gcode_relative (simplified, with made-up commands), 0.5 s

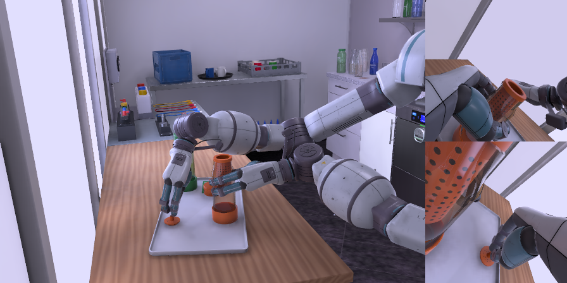R 841 -411 51, 22 -9 -97, 65 76 8, 0, tips 21 52 153, 31 67 154, 6 64 154. L 703 -356 125, 47 -81 -34, -87 -49 -3, 54, tips 26 -20 153, 29 -93 154, 4 -95 154. Camera 1197 619 576, -41 -86 -29, -89 45 -5

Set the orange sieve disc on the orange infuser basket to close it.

T1 G91 G1 X6.1 Y-1.1 Z1.8 A4.2 B11.3 C0.9 S0.0
T2 G91 G1 X0.0 Y0.0 Z0.0 A0.0 B0.0 C0.0 S39.1
